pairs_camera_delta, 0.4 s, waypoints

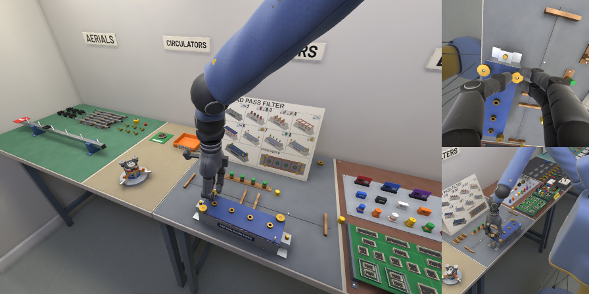R -27 148 649, 0 82 57, 27 -55 79, 12, tips 0 -18 176, 15 17 177, -15 17 178. Camera 577, 0 -82 -57

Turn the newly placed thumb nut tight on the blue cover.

position x=-2 y=-1 z=+1 rotation rx=+0.0 ry=+30.4 rz=+21.2 grip=-12 thumb thumb_x=+0 thumb_y=+13 thumb_z=-5 index index_x=+0 index_y=-8 index_z=-2 middle middle_x=+0 middle_y=-9 middle_z=-3
